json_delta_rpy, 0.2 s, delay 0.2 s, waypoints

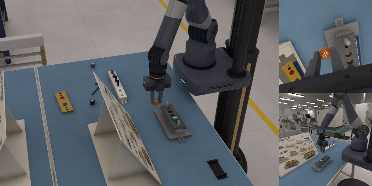R 351 207 894, 0 -1 -100, -100 0 0, 24. Base. Camera 830 1494 1910, -24 -78 -58, -96 29 1

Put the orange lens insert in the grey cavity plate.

{"arm": {"position": {"x": -50.4, "y": 60.9, "z": -1.2}, "rotation": {"roll": 0.3, "pitch": 0.2, "yaw": 1.0}, "grip": 0.00}, "base": {"forward": 0.6, "left": -0.5, "turn_left": 0.0}}
